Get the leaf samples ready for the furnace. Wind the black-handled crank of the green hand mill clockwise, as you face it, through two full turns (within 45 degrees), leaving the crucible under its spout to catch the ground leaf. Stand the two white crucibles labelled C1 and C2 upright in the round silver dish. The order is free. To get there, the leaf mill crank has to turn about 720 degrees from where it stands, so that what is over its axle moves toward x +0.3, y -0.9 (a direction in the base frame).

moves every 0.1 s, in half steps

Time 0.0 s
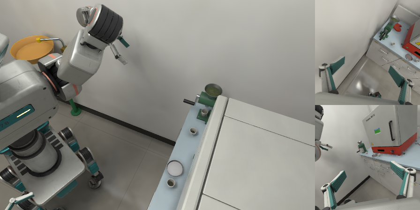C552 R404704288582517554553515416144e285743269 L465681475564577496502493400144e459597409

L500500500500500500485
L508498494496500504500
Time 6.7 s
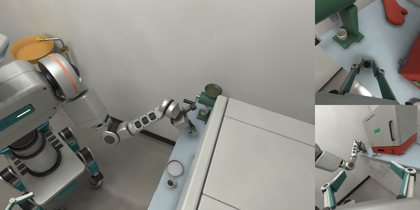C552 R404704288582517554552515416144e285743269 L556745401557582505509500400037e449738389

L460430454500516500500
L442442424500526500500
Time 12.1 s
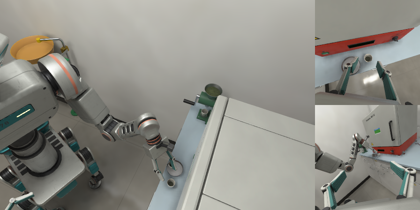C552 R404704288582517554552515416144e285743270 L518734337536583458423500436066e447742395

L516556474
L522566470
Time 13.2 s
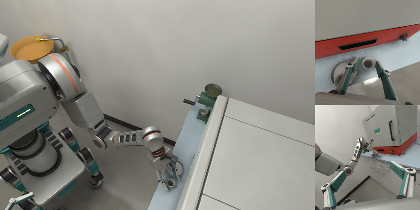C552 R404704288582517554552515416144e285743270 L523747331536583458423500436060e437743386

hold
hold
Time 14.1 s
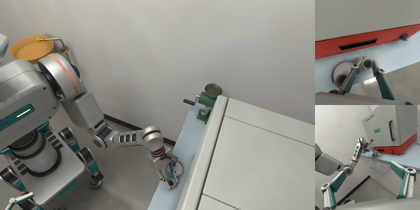C552 R404704288582517554553515416144e285743269 L523747331536583458423500436035e437743386

L496460508
L504434526500494500500
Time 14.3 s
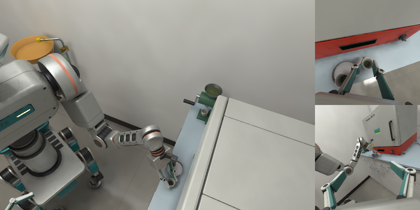C552 R404704288582517554553515416144e285743270 L522745331536583458423500436035e438743386

L518422546500486500500
L538438568500476502500
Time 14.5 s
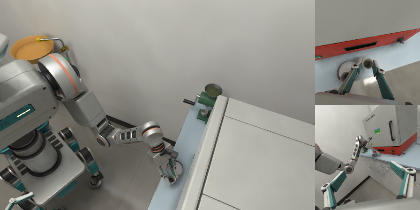C552 R404704288582517554553515416144e285743270 L523739334537583459425500434035e443742388

L556464582500468502500
L558492576500470500500
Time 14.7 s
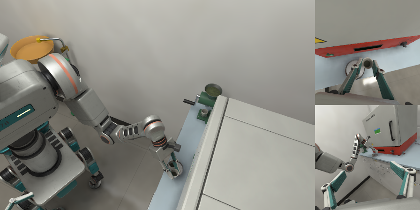C552 R404704288582517554553515416144e285743270 L527735340539583462430500428035e447740391

L550508560500476500500
L532512538500484500500
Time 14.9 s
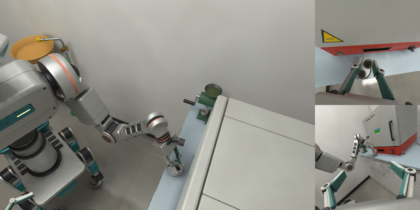C552 R404704288582517554552515416144e285743270 L531736345542583464436499423035e448740392

L516508520
hold
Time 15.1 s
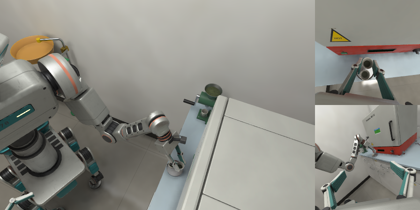C552 R404704288582517554552515416144e285743270 L533736348543583466438499421035e448740392

hold
hold
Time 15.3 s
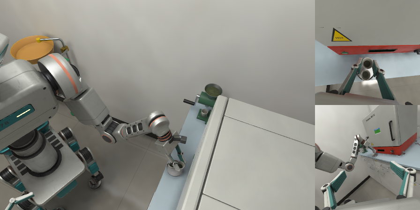C552 R404704288582517554553515416144e285743270 L533737348543584466439500421035e448740392

hold
hold
L500514500
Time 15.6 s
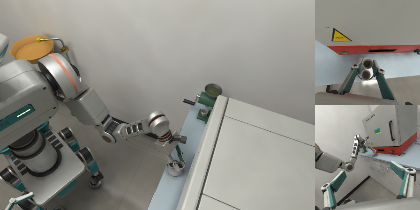C552 R404704288582517554553515416144e285743269 L533737348543584466439500421035e448740392

L500528500
L500540500
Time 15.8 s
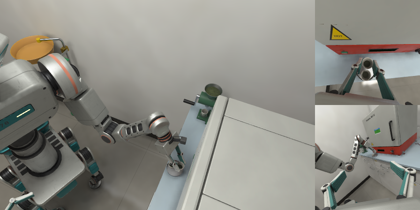C552 R404704288582517554553515416144e285743269 L533739348543584466439499421035e447741391

L500544500
L500542500500500498500
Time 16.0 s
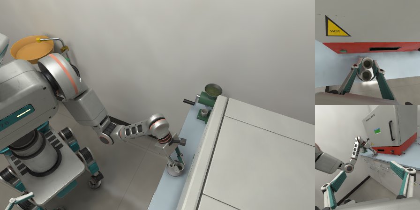C552 R404704288582517554552515416144e285743270 L533742348543584466439499421035e444742391

L500538500
hold
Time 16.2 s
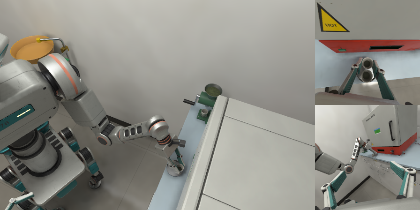C552 R404704288582517554552515416144e285743269 L533745348544583466439500421035e442743390

L500514500
hold
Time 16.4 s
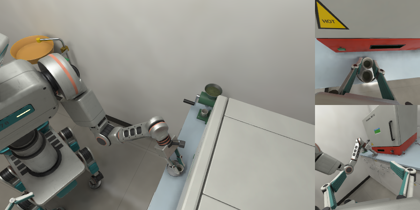C552 R404704288582517554552515416144e285743269 L533746348544583466439500421035e440743390

L500502500500500500517
hold
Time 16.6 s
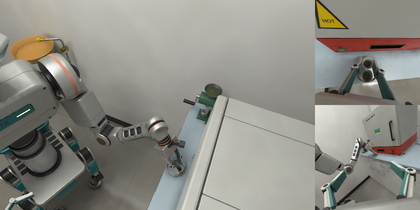C552 R404704288582517554553515416144e285743269 L533746348544583466439500421035e440743389

hold
hold
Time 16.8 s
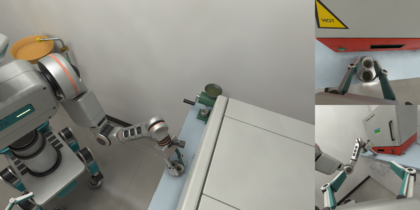C552 R404704288582517554552515416144e285743270 L533747348544583466439500421052e440743389

hold
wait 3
L494478504
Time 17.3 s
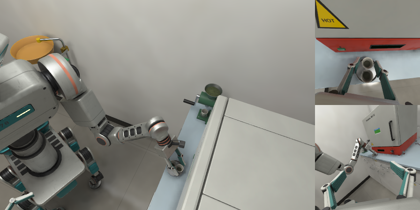C552 R404704288582517554552515416144e285743270 L533747348544583466439500421052e440743389

L486454514500500500503e528496528
L484430538500498498500e542496552
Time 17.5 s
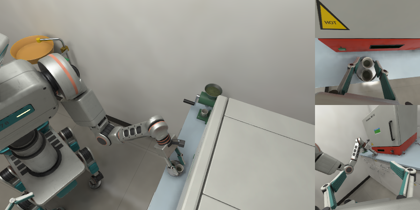C552 R404704288582517554553515416144e285743269 L533744349544583466439500421052e442743391

L484422566502498494507e548498574
L494438600502496490500
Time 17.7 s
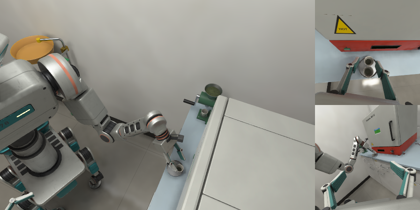C552 R404704288582517554553515416144e285743270 L531738353545583467439501420059e445743395

L504458624504494486500
L512476640504494484500
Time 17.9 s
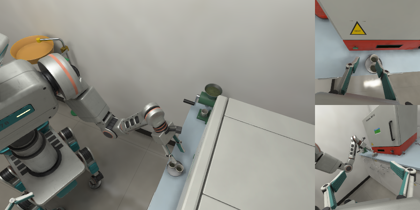C552 R404704288582517555553515416144e285743270 L531734361549581468441504420059e447744402

L518482646504492482505
L520484648506492482500
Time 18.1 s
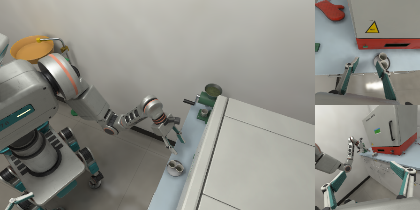C552 R404704288582517555553515416144e285743269 L532733373553579469442507419064e446746408

L520486650508492484500
L520486650510490486500
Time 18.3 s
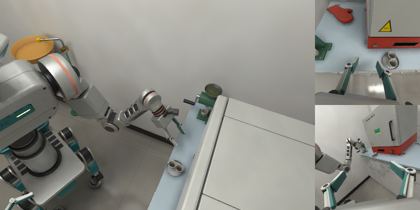C552 R404704288582517555553515416144e285743269 L534731384557577472444511418064e445747413

L520486650512488488500
L520486650514488490500
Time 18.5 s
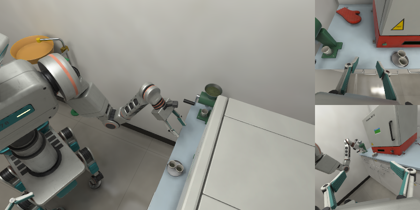C552 R404704288582517555553515416144e285743269 L536730396561576475447515416064e444747419

L520488650516486492503
L520488652518486494500
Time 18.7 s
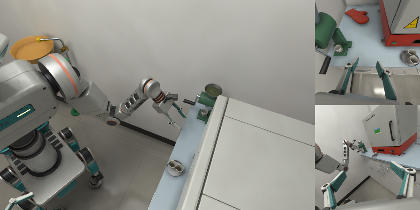C552 R404704288582517555553515416144e285743269 L537729407563575480450520415064e445747424

L520488650518484496500
L518488650520484498500
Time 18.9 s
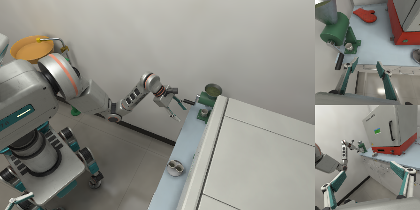C552 R404704288582517555553515416144e285743269 L538729416564575485453523415067e445747430

L518488646520484498500
L516490626518486500500
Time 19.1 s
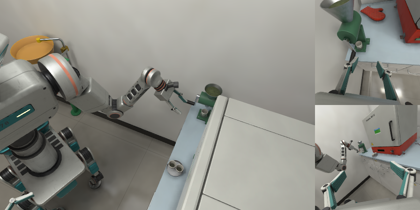C552 R404704288582517554553515416144e285743269 L540728431565575493457529414067e446745435

L512490598514488500500
L508494562
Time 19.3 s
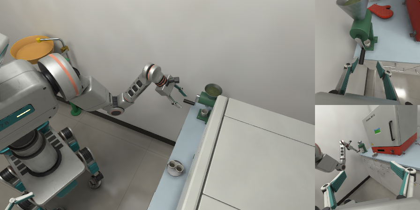C552 R404704288582517554553515416144e285743269 L541727438566575497460532414067e446744439

hold
hold
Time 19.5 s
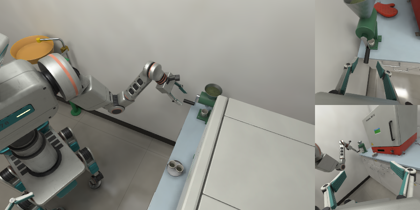C552 R404704288582517554553515416144e285743269 L542727443566575500462534414067e447744441

L500500504
hold
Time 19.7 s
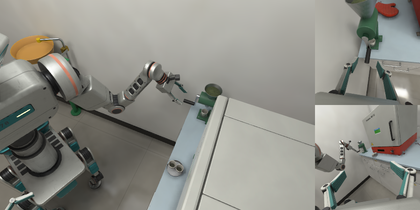C552 R404704288582517554553515416144e285743269 L542726444566575501462534414067e447744441

hold
hold
L514516498500500500494
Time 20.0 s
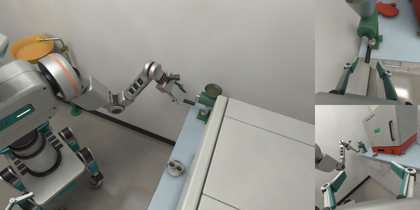C552 R404704288582517554553515416144e285743269 L542727444566575501462534414067e447744441

L528532498500500500487
L546554498
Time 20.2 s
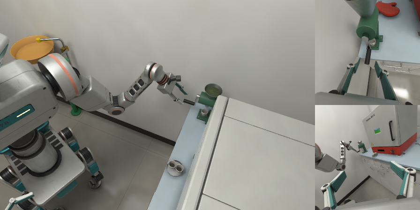C552 R404704288582517554552515416144e285743269 L544729444566576501462534414054e447744439

L556566498500500500496
L556566498
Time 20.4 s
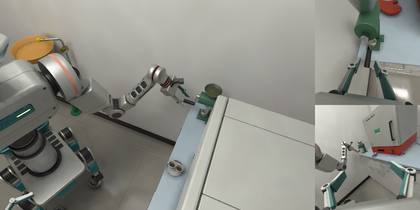C552 R404704288582517554552515416144e285743269 L548734444565576501462534414050e447745434

L548556498
L532536500
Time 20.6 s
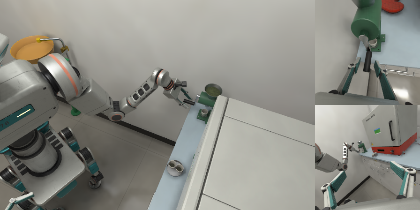C552 R404704288582517554552515416144e285743269 L552739443565576501462534414050e448745430

hold
L506508500
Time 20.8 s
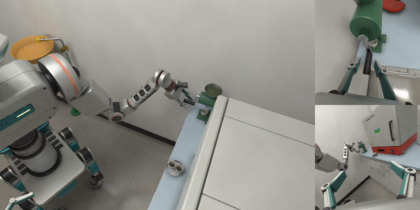C552 R404704288582517554552515416144e285743269 L554740443565576501462534414050e448745428

hold
hold
